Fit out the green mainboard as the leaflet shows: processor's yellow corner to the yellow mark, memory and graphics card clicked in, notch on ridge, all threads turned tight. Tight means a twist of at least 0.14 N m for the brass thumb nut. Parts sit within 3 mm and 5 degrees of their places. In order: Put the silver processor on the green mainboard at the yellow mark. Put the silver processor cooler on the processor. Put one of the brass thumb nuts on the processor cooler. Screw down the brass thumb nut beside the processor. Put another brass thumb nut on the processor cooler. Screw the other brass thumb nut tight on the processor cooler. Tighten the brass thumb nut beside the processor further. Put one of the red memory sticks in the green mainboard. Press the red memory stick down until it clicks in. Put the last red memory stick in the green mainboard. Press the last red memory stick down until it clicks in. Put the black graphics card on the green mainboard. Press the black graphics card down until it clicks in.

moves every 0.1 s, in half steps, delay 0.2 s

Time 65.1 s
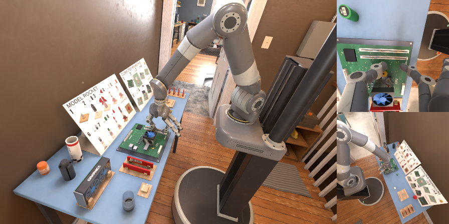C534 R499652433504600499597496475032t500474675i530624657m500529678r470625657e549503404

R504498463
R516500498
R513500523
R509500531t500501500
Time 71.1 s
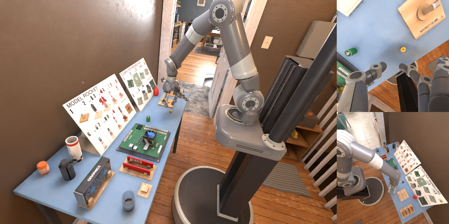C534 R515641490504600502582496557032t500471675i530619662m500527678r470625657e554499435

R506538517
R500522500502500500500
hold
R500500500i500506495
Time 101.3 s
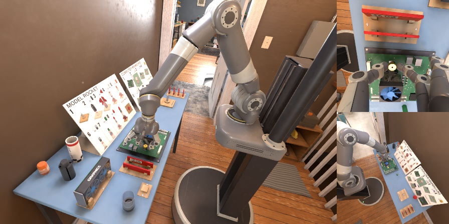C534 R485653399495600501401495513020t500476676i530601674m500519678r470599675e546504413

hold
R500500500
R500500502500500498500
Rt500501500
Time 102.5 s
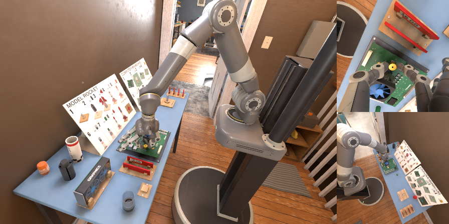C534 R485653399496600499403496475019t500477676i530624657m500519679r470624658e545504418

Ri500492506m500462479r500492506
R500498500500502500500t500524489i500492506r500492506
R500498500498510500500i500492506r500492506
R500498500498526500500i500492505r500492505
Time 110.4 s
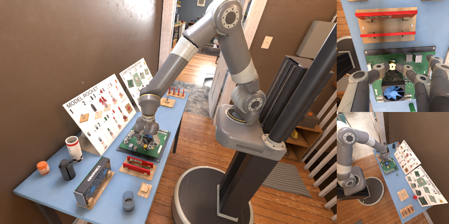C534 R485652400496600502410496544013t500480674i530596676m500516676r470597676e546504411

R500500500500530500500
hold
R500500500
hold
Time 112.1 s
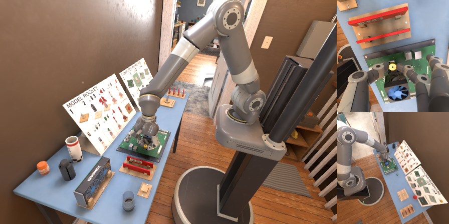C534 R485652399496600502414495551017t500478674i530595676m500518677r470594676e546504408

R500500500500418498500e491504547
R500500500500452498500m500497499
R500500502498484500500
hold
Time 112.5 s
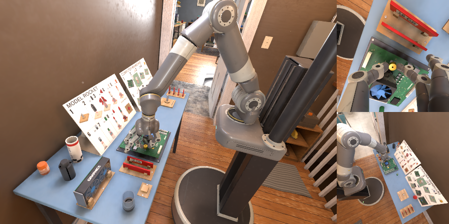C534 R485653399496600499403496477018t500477674i530595676m500518677r470594676e545504418

Rt500502499m500496499
Rt500501500i500529481r500530481
Rt500511497i500524485m500482493r500525485
R498498502t500520492i500513493m500469485r500513492
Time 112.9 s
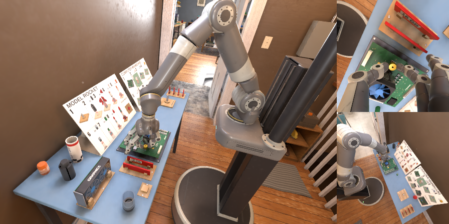C534 R485653399496600499404495474018t500477674i530595676m500518677r470594676e545505419

Rt500523490i500492505m500465481r500494504
Rt500523490i500492506m500465481
Ri500493505r500492505
R500498502500502500500i500492505r500492505
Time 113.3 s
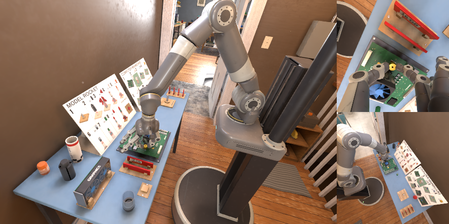C534 R485653399496600499403495475014t500479674i530614666m500516676r470614665e545505420

R500498502500514500500i500493504r500492505
R500498502500530500500i500496502r500492505
R500498502500562500500i500497502r500493504
R500498500500588500500i500496502
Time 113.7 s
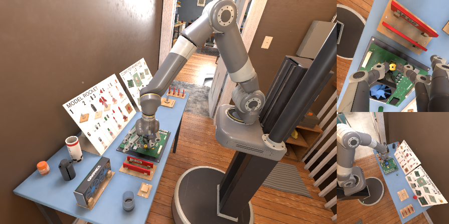C534 R485653399495600499402495483013t500480674i530603673m500516676r470603672e545504419

R500498498500584500500t500519492m500469485
R500498498500566500500t500515494m500476489r500497501
R500498500500538500500i500498501
Rt500518493i500498501m500472486
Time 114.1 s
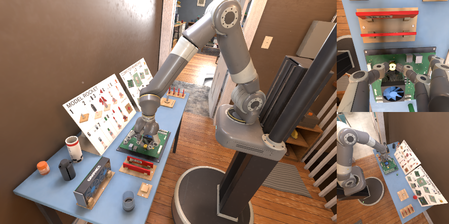C534 R485653399496600502408496539013t500480674i530599675m500516676r470598675e546504412

Rt500520491m500468484r500498500
Rt500523490m500465481r500499500
R500500498500506500500
R500500498500528500500i500499500
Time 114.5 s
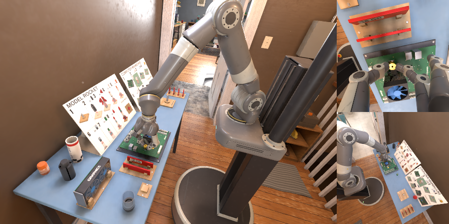C534 R486653400496600502413496549014t500479675i530597676m500516677r470594676e546504410

R500500498500548500500
R497500494500540500500
R495500494500522502500i500498500m500467482
R493500495500510502500
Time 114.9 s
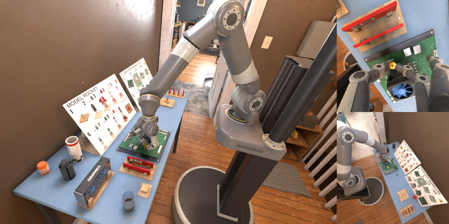C534 R486653400497600503426496568012t500480674i530596676m500515676r470594676e546504408

hold
hold
R496500496498504502500t500512495m500482492
Rt500500499m500499500
Rt500498500m500501500
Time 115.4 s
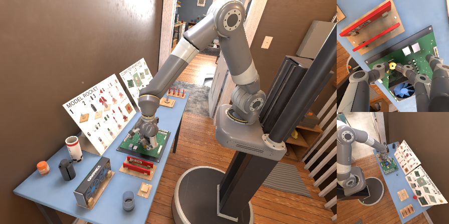C534 R486653400498600504430496571012t500480675i530594676m500515676r470594676e546505406

Rt500498500m500502500
Rt500499500
Rt500499500i500502499m500502500r500502499
R500492500
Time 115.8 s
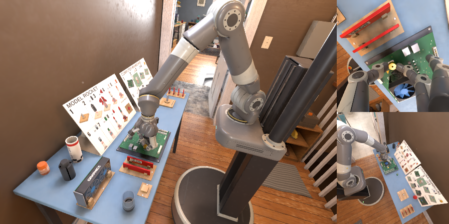C534 R486653400497600503431496572018t500477675i530594676m500518677r470594676e546505406

R500478500
R500458504500492500500
R503442512500478500500i500508497m500501500r500507497
R507440527500464500500t500500501i500514493m500502501r500518490
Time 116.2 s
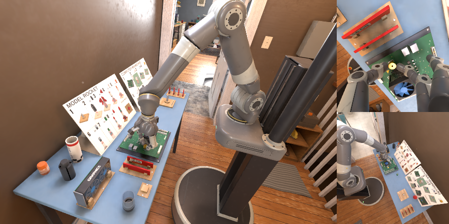C534 R485650399497600503431496573020t500476675i530595675m500519677r470596676e548503406

R513452547500450498500t500499501i500520488m500503501r500520488
R517472561500442498500i500518488m500503501r500518488
R517488566500440500500i500514490r500513491
R518498570500440500500t500499500i500510493r500509493
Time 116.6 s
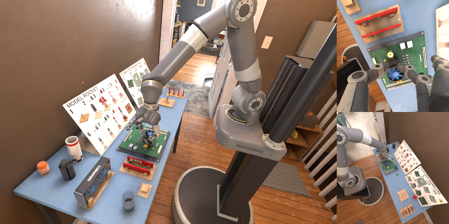C534 R487638405496600502415495552022t500476675i530608669m500521678r470610668e557497413

R518506570500440498500i500506495
R517520564500440498500
R514536555500442500500i500501499
R510550539500452500500i500503497r500501499
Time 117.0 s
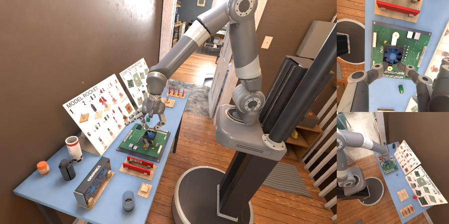C534 R491637420495600500400495508025t500475676i530624658m500523678r470623658e560495423

R506558521502472500500i500504496
R501550508502488500500
R500534500
R500518500i500504496
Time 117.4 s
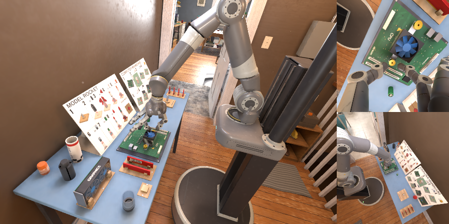C534 R493648429496600498404496473025t500474676i530622659m500523678r470624657e554499430

Ri500503497
hold
hold
Rt500505500m500495500
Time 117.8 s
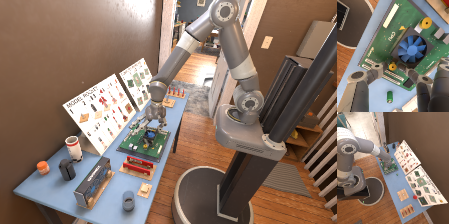C534 R493653429496600499404496471025t500474676i530622660m500523678r470625657e550501431

R500498500
Rm500495500
Rt500505500m500495500
R500500500500512500500t500504498i500503497m500492497r500499501
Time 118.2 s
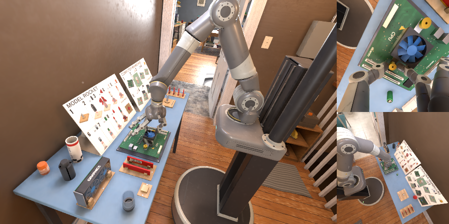C534 R493652429496600499404496472019t500478676i530621660m500519678r470625657e551501431

R500500500500528500500t500514494i500500499m500478490r500494505
R502500500500556500500t500523489i500496503m500465481r500493506
R502500500500584500500t500525488i500494505m500463479r500492506
R502498498500598500500i500494504m500462479r500492506
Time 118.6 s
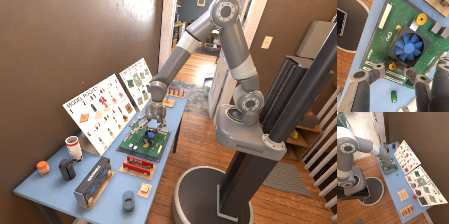C534 R493653430496600499401496487015t500479675i530619662m500517678r470622659e550501430

R499498494500600500500i500496503m500464481r500492506
R499498494500582500500t500524489i500496502r500492505
R497498494502556502500i500494504r500492505
R498498496502528502500i500496503r500492505
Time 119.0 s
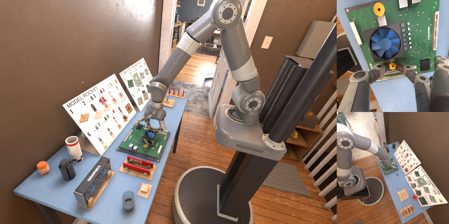C534 R494653430497600502413496549013t500480675i530611668m500516677r470614666e550501421

R496498496500508500500i500494503r500492505
Ri500497502r500492505
Ri500499500r500492504
Rt500519492i500499500m500472486r500496502
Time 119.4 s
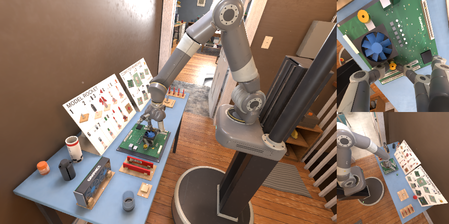C534 R494653430497600503429495570013t500480675i530606671m500516677r470604672e550501418

R498498496500496500500t500506498i500499500m500490497r500502499
R498498496500488500500t500499500m500501500r500505497
R498498498500464500500t500498500i500501500m500502500
R498498498500436500500t500498500
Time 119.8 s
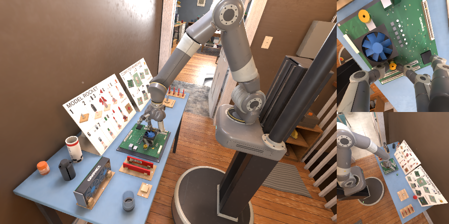C534 R494653430497600503427496568014t500480675i530603673m500517678r470599675e550501418

R498500500498410500500
R498500500498398500500
R500500502500402500500
R500500502500418500500t500500499
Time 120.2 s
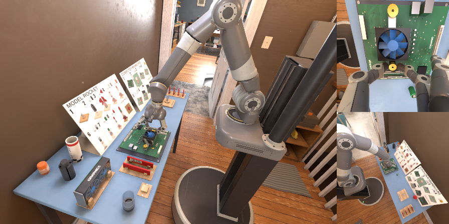C534 R493652429496600501402496520019t500477675i530604672m500519678r470602672e550501423

R500500500500454500500
R500500500500486500500
hold
hold
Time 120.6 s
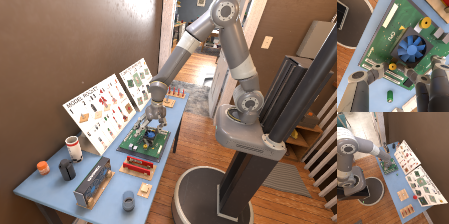C534 R493652429496600499404495471019t500477675i530604673m500519678r470603672e551501430

Rt500502501i500521484m500501500r500522485
hold
hold
Rt500502499i500506495m500493498r500505496
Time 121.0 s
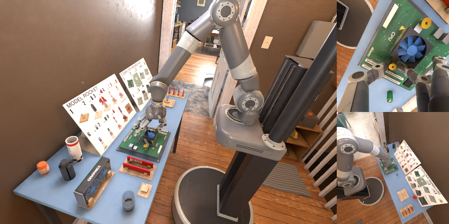C534 R493652429496600499404496472019t500477675i530613667m500520678r470613666e551501430

Rt500512495i500496504m500478491r500498501
Rt500521490i500493506m500465483r500494505
Rt500523489i500492506m500464481r500492506
Rt500524489i500492506m500464481r500492506
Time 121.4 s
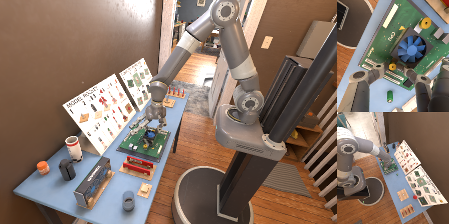C534 R493652429496600499404496472016t500478675i530624658m500518677r470623659e551501430

R502498498500506500500i500492506r500492506
R502498498500516500500i500492505r500492505
R502498500500540500500i500492505r500492505
R502498500500572500500t500523490i500492505r500492505
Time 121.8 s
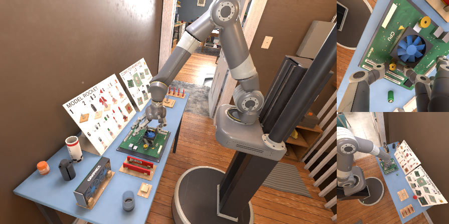C534 R493653429496600499404495474014t500480674i530614666m500516677r470614666e551501430

R502498498500594500500i500492505r500492505
R502498500500602500500i500492505r500492505
R500498500500590500500i500495503r500493504
R500498500500568500500
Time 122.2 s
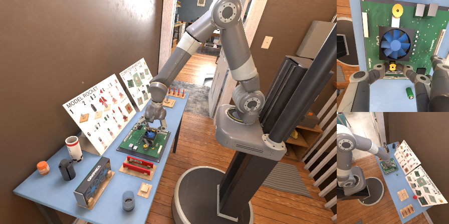C534 R493653429496600501406495532013t500480674i530603673m500516677r470603672e550501424

R500498500500542500500t500520491m500467483r500497501
R500498500500518500500t500516494i500499500m500473488r500498501
Rt500518492m500470485r500498501
Rt500521491m500466482r500498501
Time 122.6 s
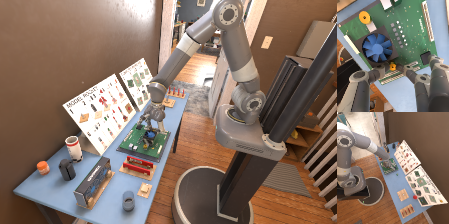C534 R493653429497600503429496570013t500480674i530599675m500516677r470597676e550501418

Rt500522490i500498501m500464481r500499500
R500500500500498500500t500512496i500499500m500481492
R500500500500496500500t500499500i500501500m500500501r500501499
R502498500500478500500t500498500i500501500m500502500
R502500500500450500500r500501500
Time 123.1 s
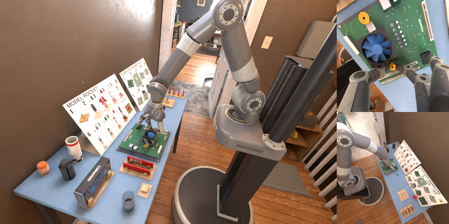C534 R493653429497600503428496569013t500480675i530597676m500516677r470595676e550501418

R500502500500424500500
R500500500500404500500
R500500502500400500500
R500500502500408500500
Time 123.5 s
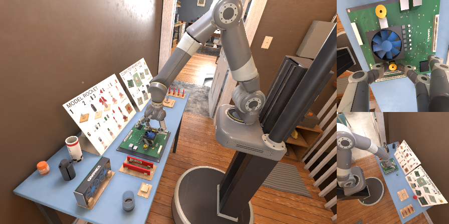C534 R493653429496600502408495539018t500478675i530598675m500519677r470597676e550501422

R498500500500434500500
R500498500500470500500
hold
R500500500
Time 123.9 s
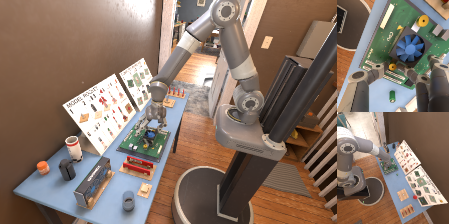C534 R493653429495600499404495474018t500478675i530598675m500519677r470597676e551501430

hold
Rt500507498i500524484m500488496r500525483
Rt500514495i500517489m500477490r500518489
Rt500510497i500505496m500484494r500506496
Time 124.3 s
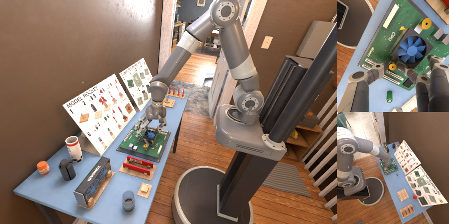C534 R493652429495600499404495471018t500478675i530599675m500519677r470597676e551501431

Rt500510497i500496503r500492505
R500500500500508498500t500512496i500492505m500481493r500492505
R500500500500522500500t500515494i500492505m500477490r500492505
R500500500500546500500t500517493i500494503m500473487r500492504
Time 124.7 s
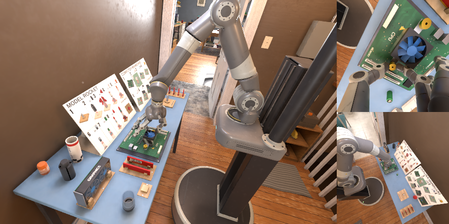C534 R493652429496600499404495472014t500479675i530610668m500517677r470607670e551501431

R502500500500578500500t500519492i500494503m500470485r500491504
R502500500500590500500t500517493i500494503m500474488r500492504
R502500500500578500500t500519492i500494503m500470485
R500500500500552500500t500518492i500494503m500472486
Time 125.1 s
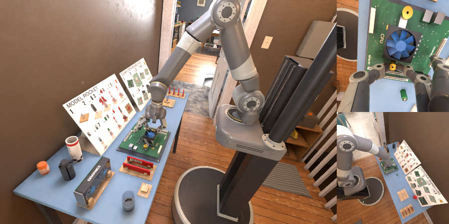C534 R493653429496600500400496507013t500480674i530603672m500516677r470599674e550501426

R500500500500522500500t500514495i500495502m500477490r500498501
Rt500516493m500474488
Rt500519492m500470485
Rt500522490m500467482
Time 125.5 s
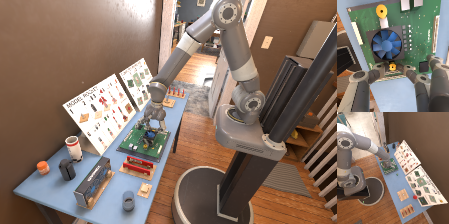C534 R493653429496600502411496546014t500480675i530595676m500517677r470594676e550501421

R500500500500516500500t500523489m500465481
R502500500500542500500
R500500500500548500500r500501500
R500500500500534500500
R500500500500518500500
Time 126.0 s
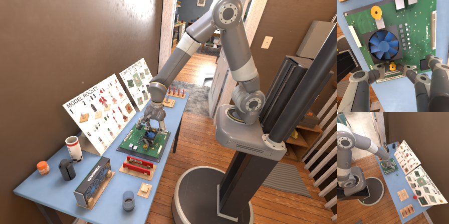C534 R493653429496600502418496558013t500480674i530594676m500517677r470594677e550501420

hold
hold
R500500500500498500500t500517493m500473487
R500500500500490500500t500506498m500490497
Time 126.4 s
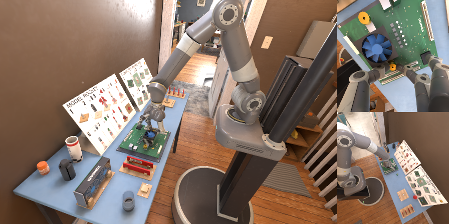C534 R493653429497600503429496570013t500480674i530594676m500517677r470595676e549501418

R500500500500466500500t500499500m500501500
R500500500500438500500t500498500m500501500
R500500502500412500500t500499500
R500500502500398500500
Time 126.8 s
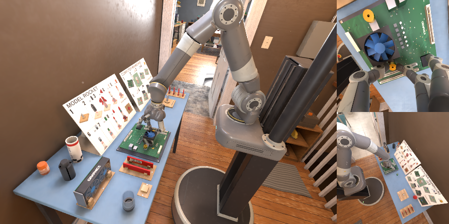C534 R493653429496600503423496564014t500480675i530594676m500517677r470595676e550501419

R500500502500402500500
R500500500500418500500
R500500500500454500500t500501499
R500500500500486500500m500498499
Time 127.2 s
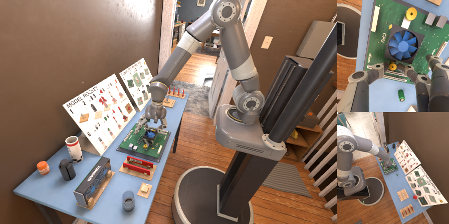C534 R493653429495600500400495492018t500478675i530594676m500519677r470595676e551501428

hold
hold
Rt500500501i500530481m500497499r500529481
Rt500506499i500524486m500488496r500523486
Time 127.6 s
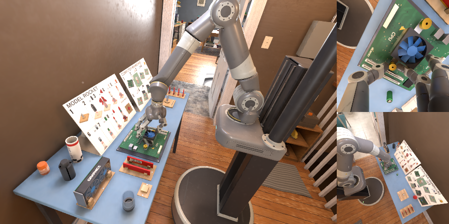C534 R493653429495600499404495471018t500478674i530594676m500519677r470595676e551501431

Rt500509497i500511494m500484494r500510494
Ri500492505r500492505
R500498500500502500500t500509497i500492505m500485495r500492505
R500498500500514500500i500492505r500492505
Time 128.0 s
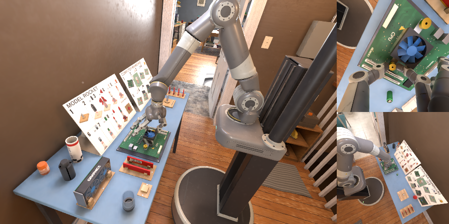C534 R493653429495600499404495472015t500479674i530614665m500517676r470614665e551501431

R500498500500532500500i500492505r500492505
R502500500500562500500t500511496i500492505m500483493r500492505
R502500500500588500500t500510497i500492504m500485494r500492504
R502500500500586500500t500511496m500483493
